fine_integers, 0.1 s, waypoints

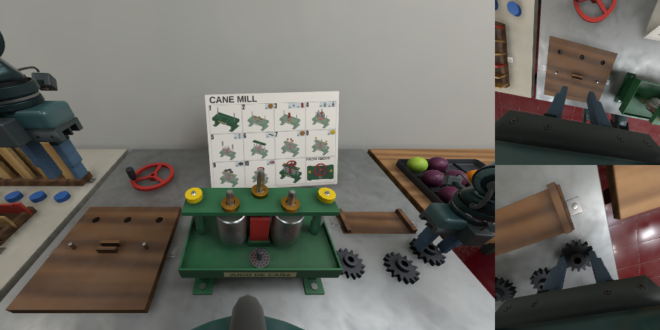R 355 -431 9, 0 0 -100, -9 -100 0, 43. L 383 329 211, 0 0 -100, 1 -100 0, 37. Base. Head 0 38. Camera 116 0 433, 79 0 -61, 0 -100 0
35495,-43090,917,31371,-1392,-3,4295,38313,32941,21117,31374,114,-77,3743,0,0,0,16,6599

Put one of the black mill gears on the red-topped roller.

35601,-43044,579,31343,-1437,36,4295,38287,32876,21194,31371,113,-74,3713,30,10,-1,1,6598
